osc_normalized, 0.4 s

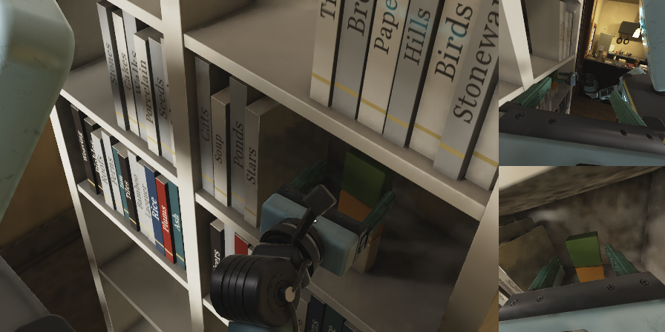R 548 -138 167, 98 17 -8, 16 -99 -1, 84. L 328 203 362, 23 -97 -12, -97 -22 -7, 110. Camera 77 -428 693, 52 52 -68, 71 -70 1

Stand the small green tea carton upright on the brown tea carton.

[-0.342, 0.087, -0.005, 0.003, -0.032, -0.292, -0.53, 0.000, 0.000, 0.000, 0.000, 0.000, 0.000, -1.00]
